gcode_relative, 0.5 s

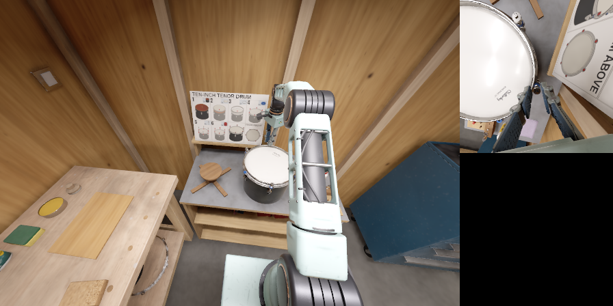R 683 -7 237, 0 0 -100, 86 50 0, 23. Base. Camera 0 144 809, 70 7 -71, 11 -99 0

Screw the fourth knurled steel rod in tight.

G91 G1 X0.3 Y0.4 Z0.5 A-0.1 B-0.1 C62.2 S22.7
